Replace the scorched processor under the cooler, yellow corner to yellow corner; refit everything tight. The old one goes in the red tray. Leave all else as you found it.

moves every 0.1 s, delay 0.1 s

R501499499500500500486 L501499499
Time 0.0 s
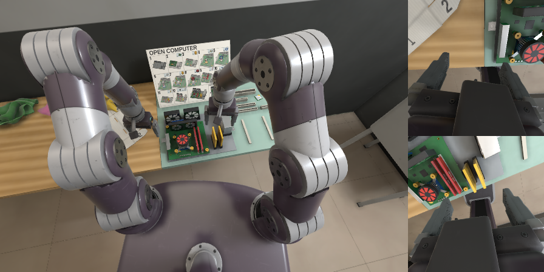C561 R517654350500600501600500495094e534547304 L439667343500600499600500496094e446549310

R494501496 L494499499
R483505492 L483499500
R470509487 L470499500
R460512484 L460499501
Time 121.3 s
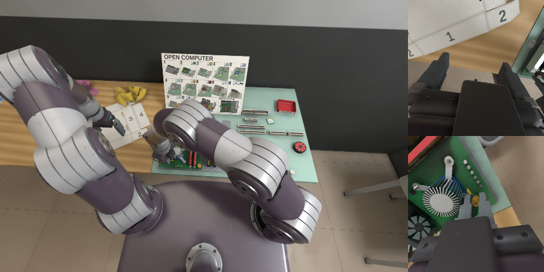C561 R459694324500600500458500409014e494581300 L402667344500600500600500496094e427556307

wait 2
R501499499500478501500
R501499499500456501500
R501499499500447501500
R501499499500447500500
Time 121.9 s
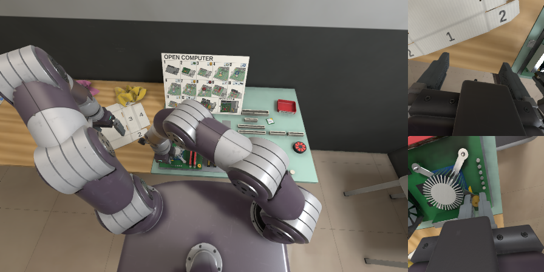C561 R459694324500600500498500400014e494581300 L402667344500600500600500496094e427556307

R501499499500447500500
R501499499500447500500
R501499499500446500500
R501499499499446500500
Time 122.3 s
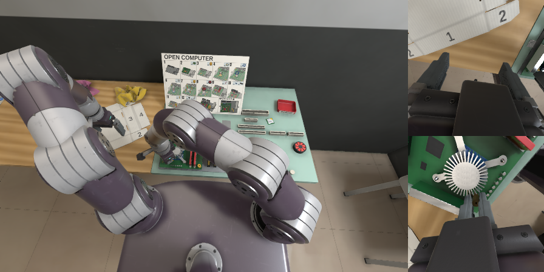C561 R459694324500600501569500428014e494581299 L402667344500600500600500496094e427556307

R501499499499447500500
R501499498499447500500
R501499498499447500500
R501499498499446500500
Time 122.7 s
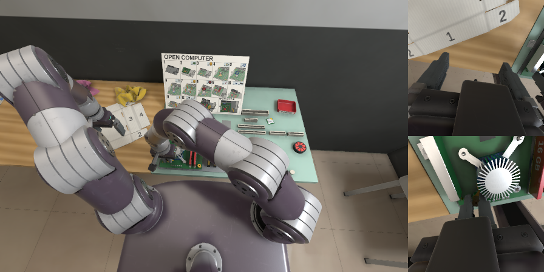C561 R459694324500600500600500509014e494581299 L402667344500600500600500496094e427556307

R501499498499446500500
R501499498500447500500
R501499499500447500500
R501499499499447500500
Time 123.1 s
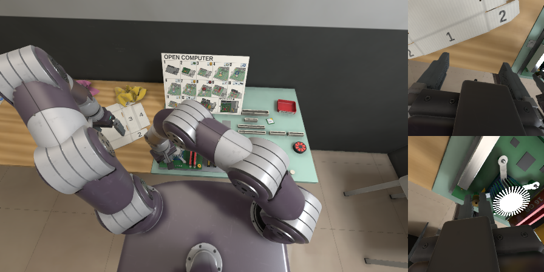C561 R459694324500600501564500577014e494581299 L402667344500600500600500496094e427556307

R501499499499447500500
R501499499500446500500
R501499499500446500500
R501499499500447500500
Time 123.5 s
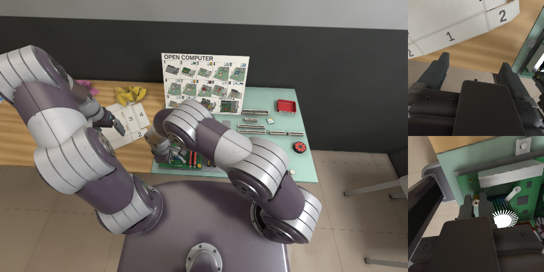C561 R459694324500600500499500600014e494581300 L402667344500600500600500496094e427556307

R501499499500447500500
R501499499499446500500
R501499499499446500500
R501499499500447500500
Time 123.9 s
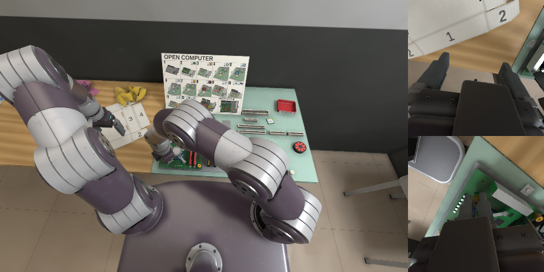C561 R459694324500600500428500570014e494581300 L402667344500600500600500496094e427556308

R501499499500447500500
R501499499500447500500
R501499499500446500500
R501499499500446500500
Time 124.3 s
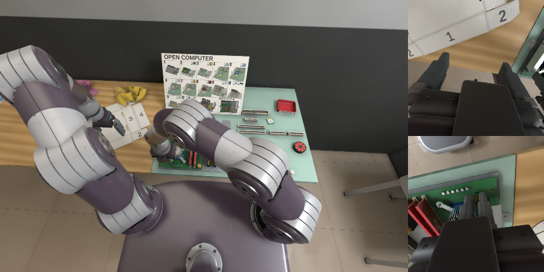C561 R459694324500600500401500488014e494581299 L402667344500600500600500496094e427556307

R501500499499447500500
R501500499499451500500
R501500499500469500500
R501500499500488500500
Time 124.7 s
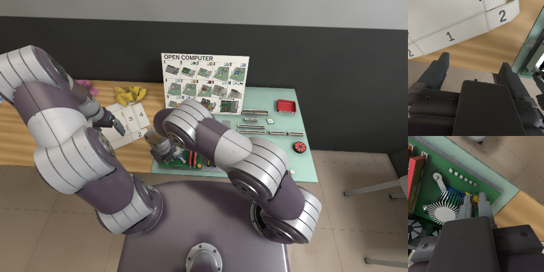C561 R459694324500600500429500430014e494581300 L402667344500600500600500496094e427556308

hold
hold
R501500499500505500510
R501500499500513500507
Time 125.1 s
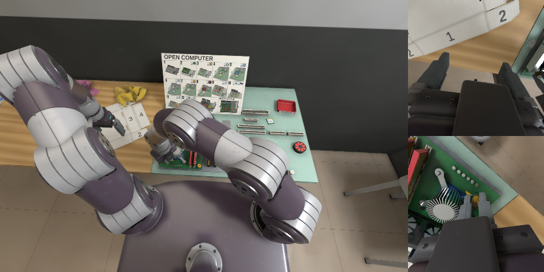C561 R459694324500600500429500430019e494581300 L402667344500600500600500496094e427556308

R501500499500530500500
R501499499500547500500
R501498499501555500500
R501498499501556500500
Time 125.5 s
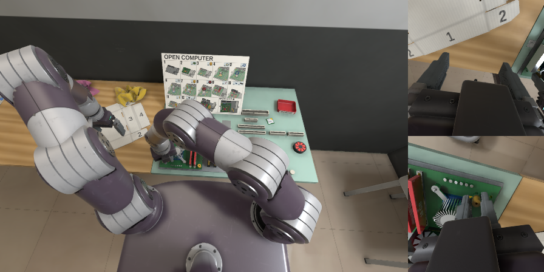C561 R460694324500600500404500473021e494581300 L402667344500600500600500496094e427556307

R500499499500557500500
R501500499500557500500
R501500499500556500500
R501499499500556500500
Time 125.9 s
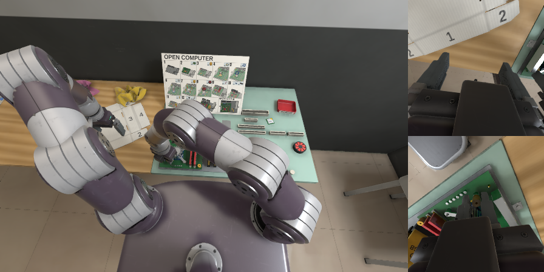C561 R459694324500600500421500562021e494581300 L402667344500600500600500496094e427556307

R501499499501557500500
R501499499501557500500
R501499499500556500500
R501499499500556500500
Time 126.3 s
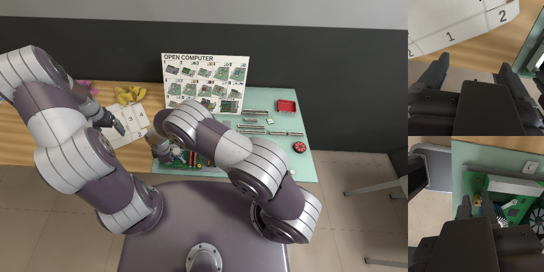C561 R459694324500600501483499599021e494581299 L402667344500600500600500496094e427556307

R501499499500556500500
R501499499500556500500
R501499499500557500500
R501499499500557500500
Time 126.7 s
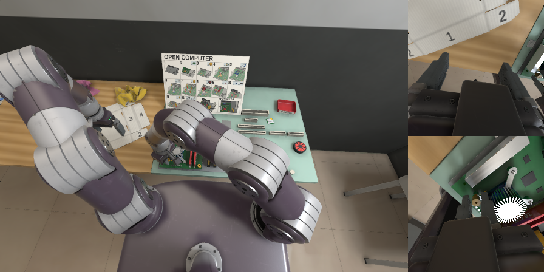C561 R459694324500600500570500572021e494581299 L402667344500600500600500496094e427556307

R500499499500556500500
R500499499500556500500
R501499499501557500500
R501499499501557500500
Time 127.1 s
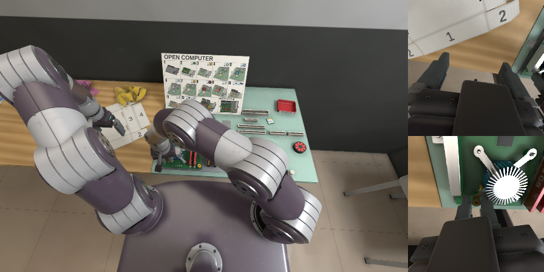C561 R459694324500600500600500507021e494581300 L402667344500600500600500496094e427556307

R501499499500556500500
R501499499500556500500
R501499499500557500500
R501499499501556500500
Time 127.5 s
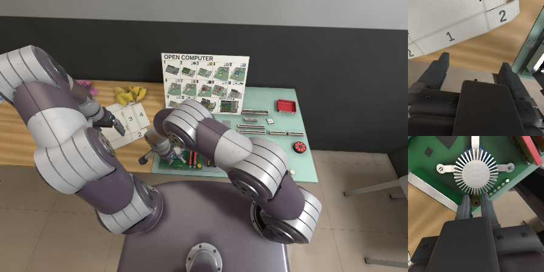C561 R459694324500600500564500423021e494581300 L402667344500600500600500496094e427556307

R501499499501556500500
R501499499501556500500
R501500499500557500500
R501500499500552500479
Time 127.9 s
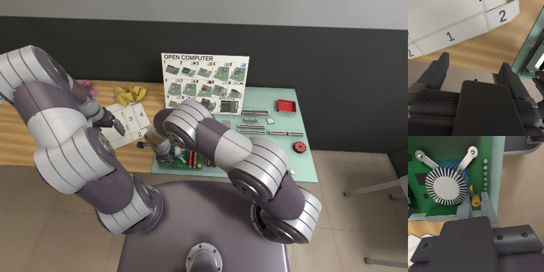C561 R459694324500600500486500401021e494581300 L402667344500600500600500496094e427556308

hold
R500499499501500500500
R500499499501473500500
R500498499500453500500
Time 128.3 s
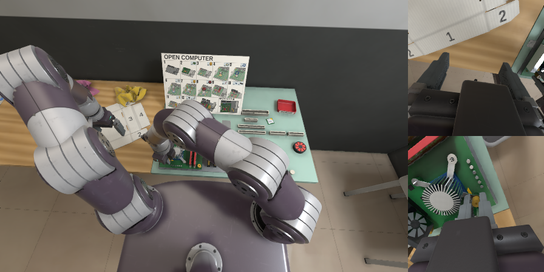C561 R459694324500600500470500405015e494581299 L402667344500600500600500496094e427556307

R500499499500444500500
R500499499500444501500
R500499499499444501500
R501499499499444500500
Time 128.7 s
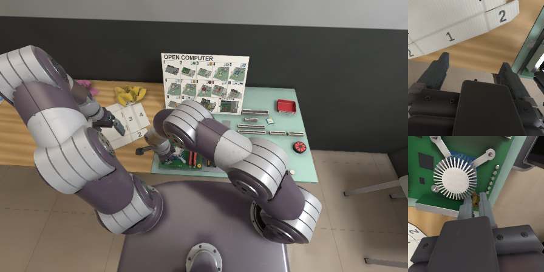C561 R459694324500600500557500418015e494581299 L402667344500600500600500496094e427556307

R501499499499444500500
R501499498499443500500
R501499498499443500500
R501499498499444500500
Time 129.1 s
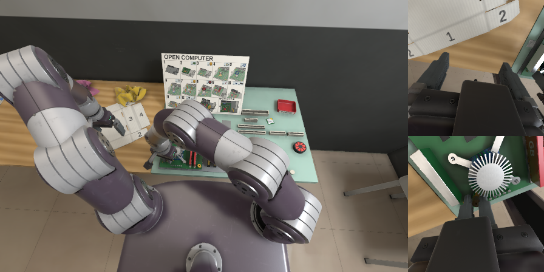C561 R459694324500600500599500488015e494581299 L402667344500600500600500496094e427556307

R501499498500444500500
R501499498500443500500
R501499498500443500500
R501499498500444500500
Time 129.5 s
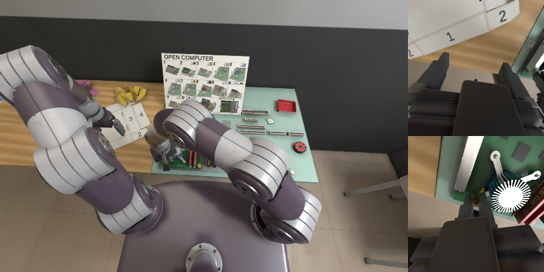C561 R459694324500600501576500565015e494581299 L402667344500600500600500496094e427556307

R501499498499444500500
R501499499499443500500
R501499499500443500500
R501499499500444500500
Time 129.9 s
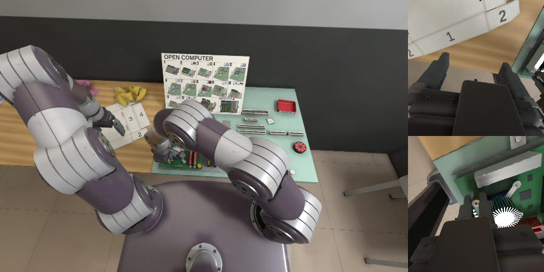C561 R459694324500600500512500599015e494581299 L402667344500600500600500496094e427556307

R501499499500444500500
R501499499500444500500
R501499499500443500500
R501499499500443500500
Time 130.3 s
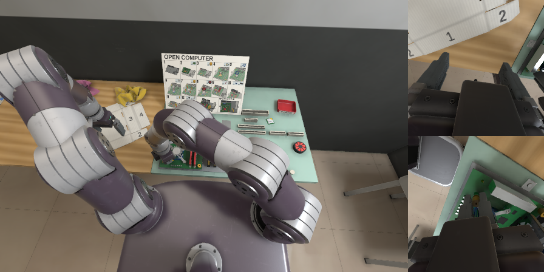C561 R459694324500600500427500569015e494581299 L402667344500600500600500496094e427556308

R501499499500444500500
R501499499499444500500
R501499499499443500500
R501499499500443500500
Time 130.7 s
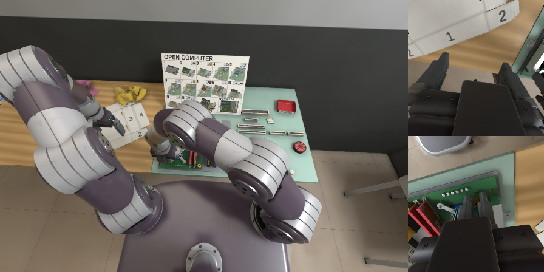C561 R459694324500600500400500503015e494581299 L402667344500600500600500496094e427556307

R501499499500444500500
R501499499500448500500
R501499499500467500500
R501499499500487500500
